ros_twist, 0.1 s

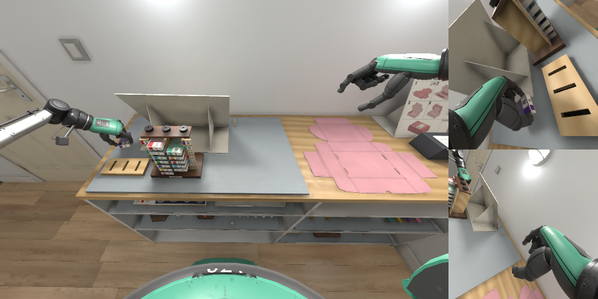R 474 -345 341, 28 22 -94, 72 60 35, 35, tips 15 12 124, 15 81 125, 7 44 74, -10 40 66, -21 39 60. L 560 438 82, 20 6 -98, -29 96 0, 27, tips 15 -17 124, 15 -74 125, 7 -44 63, -10 -41 57, -21 -41 51. Base. Head 0 45. Camera 101 0 542, 68 0 -74, 0 -100 0

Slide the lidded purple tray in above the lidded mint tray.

right_twist: {linear: {x: 0.000, y: 0.000, z: 0.000}, angular: {x: 0.00, y: 0.00, z: 0.00}}
right_gripper: {position: 0.035}
right_thumb: {thumb_x: 0.000, thumb_y: 0.000, thumb_z: 0.000}
right_index: {index_x: 0.000, index_y: 0.000, index_z: 0.000}
right_middle: {middle_x: 0.000, middle_y: 0.000, middle_z: 0.000}
right_ring: {ring_x: 0.000, ring_y: 0.000, ring_z: 0.000}
right_little: {little_x: 0.000, little_y: 0.000, little_z: 0.000}
left_twist: {linear: {x: -0.076, y: -0.092, z: 0.221}, angular: {x: 0.02, y: -0.06, z: -0.09}}
left_gripper: {position: 0.012}
left_thumb: {thumb_x: 0.000, thumb_y: 0.000, thumb_z: 0.000}
left_index: {index_x: 0.000, index_y: 0.000, index_z: 0.000}
left_middle: {middle_x: 0.000, middle_y: 0.000, middle_z: 0.000}
left_ring: {ring_x: 0.000, ring_y: 0.000, ring_z: 0.000}
left_little: {little_x: 0.000, little_y: 0.000, little_z: 0.000}
cmd_vel: {linear: {x: 0.000, y: 0.000}, angular: {z: 0.00}}
head: {pan: 0.00, tilt: 0.00}
